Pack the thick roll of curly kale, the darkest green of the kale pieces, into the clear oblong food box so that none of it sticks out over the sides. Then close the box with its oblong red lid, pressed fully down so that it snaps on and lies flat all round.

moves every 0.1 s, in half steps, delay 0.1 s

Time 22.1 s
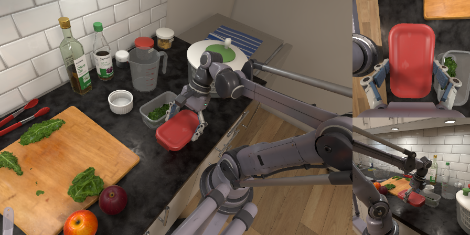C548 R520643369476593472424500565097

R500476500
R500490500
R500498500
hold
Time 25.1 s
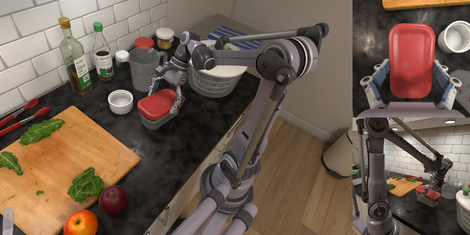C548 R502648397470591470427499569097

R497510497507500492500
R497510497507500492500
R498508496508500494500
R499508498508500494500
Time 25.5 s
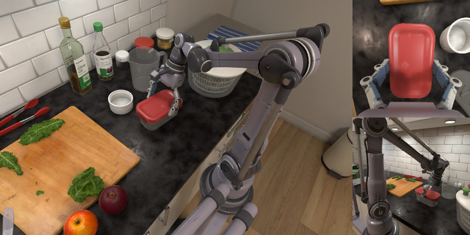C548 R502650397476594475427500569097

R500508500
R500506500
hold
hold
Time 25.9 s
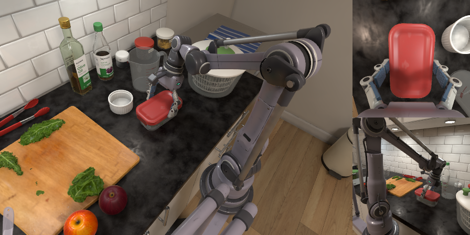C548 R502652397478595477428500569097

R500502500500500500510
hold
hold
hold
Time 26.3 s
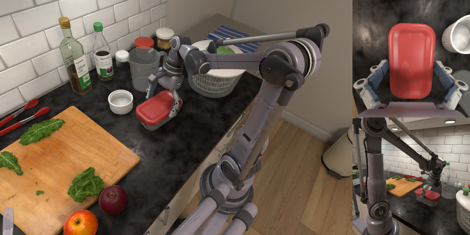C548 R502652397478595477428500569106

R500488500
R500466500
R499456498
R498460496
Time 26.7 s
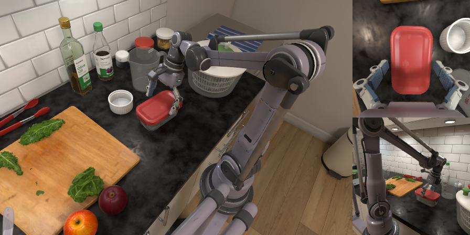C548 R502646397478595477428500569106

R498470496500500500480
R498484496
R499494498
hold
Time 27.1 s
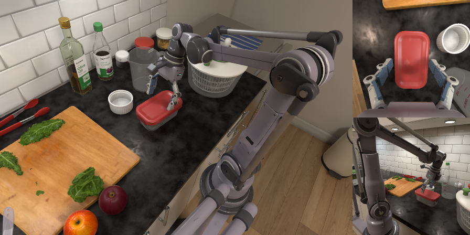C548 R501642396478595477428500569086

hold
R500500500500500500471
hold
R500502500
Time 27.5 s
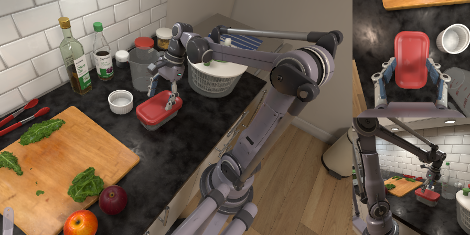C548 R501642396478595477428500569057

hold
R500502500500500500473
R500506500
R500512500
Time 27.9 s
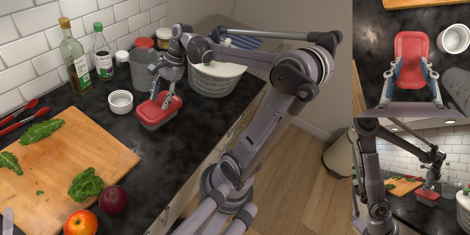C548 R501642396478595477428500569030

R500516500
R500520500
R499520503
R500522500
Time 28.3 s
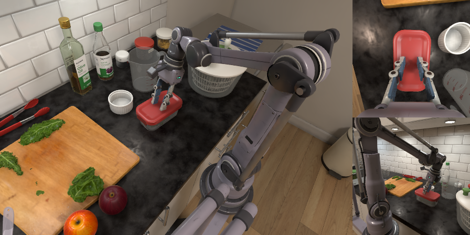C548 R501645396478595477427500569031

R500520500
R500520500
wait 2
R500508500
R500494500503500501508
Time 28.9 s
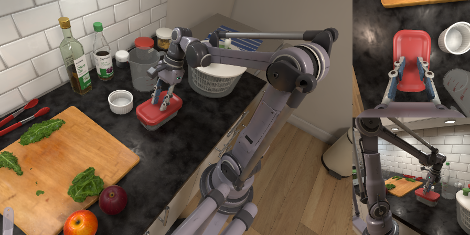C548 R501645396478595477427500569030

R501466497503500503500
R505440496503500505526
R507438492505500506500
R508448490507500510533
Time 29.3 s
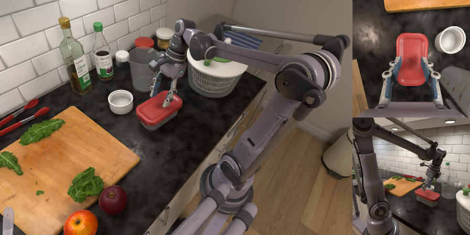C548 R502635395475595479427496569062

R509456487507500510500
R510460489507500510528
R510464489507500510500
R509468491506500508513
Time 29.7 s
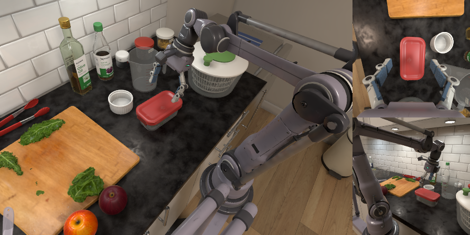C548 R504626393468593485428487568101

R506478493505500506500
R503488497
R501496497
hold
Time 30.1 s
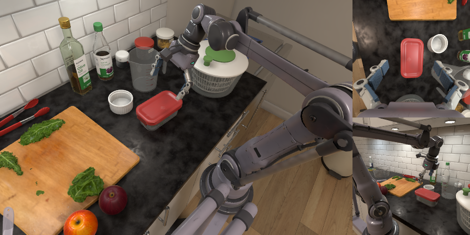C548 R505623392465593487429483568106

hold
R500498500
hold
hold
hold
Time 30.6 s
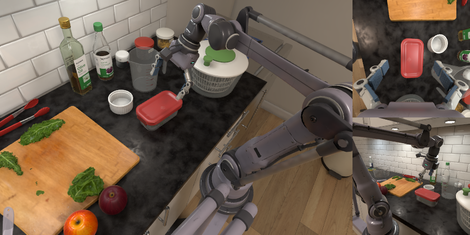C548 R505622392465593487429483568106

hold
hold
hold
hold
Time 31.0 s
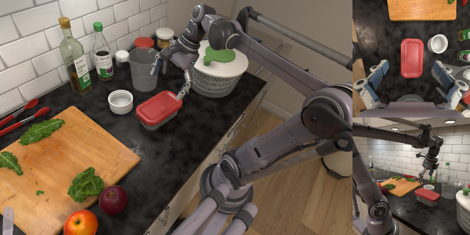C548 R505622392465593487429483568106

hold
hold
hold
hold
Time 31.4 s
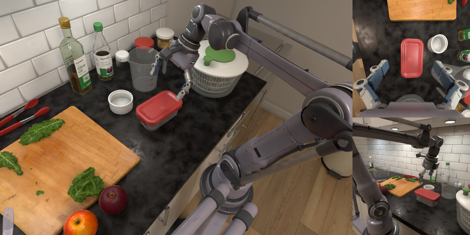C548 R505622392465593487429483568106

done
